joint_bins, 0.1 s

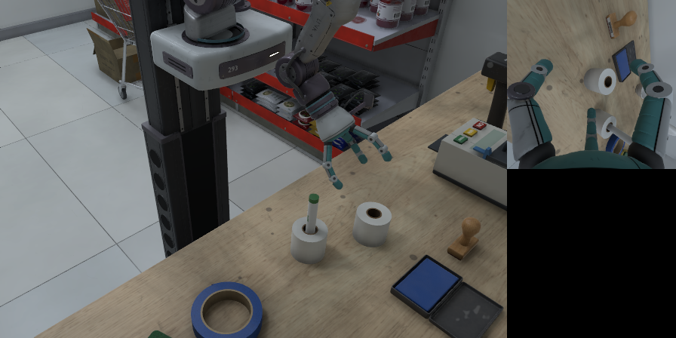R joints -10 64 142 -72 59, 428 67 102, 71 13 -70, 50 -79 37, 106, tips 0 -60 123, 51 30 123, -51 30 123. Torso joints 828. Camera 804 -549 627, -59 53 -61, 66 75 0

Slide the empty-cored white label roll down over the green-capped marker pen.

135 127 119 135 129 226 128 128 128 128 128 128 128 128 128 128
